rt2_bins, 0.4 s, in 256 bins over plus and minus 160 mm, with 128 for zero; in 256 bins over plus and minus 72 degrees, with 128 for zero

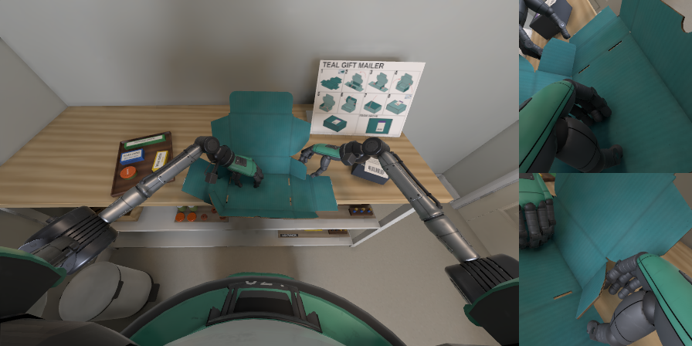R 500 -156 60, -9 35 -93, 76 63 16, 45, tips 15 17 124, 20 77 125, 4 77 125, -12 77 122, -27 80 109. L 449 63 17, 0 -1 -100, -9 100 -1, 41, tips 15 -20 124, 21 -75 125, 4 -76 125, -12 -77 122, -28 -80 110. Base. Head 2 50. Camera 100 2 560, 60 3 -80, 4 -100 0

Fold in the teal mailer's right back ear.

0 128 166 130 119 113 131 134 128 128 128 128 128 128 128 128 128 128 128 128 128 128 128 128 128 128 128 128 128 142 128 128 128 128 128 128 128 128 128 128 128 128 128 128 128 128 128 128 128 128
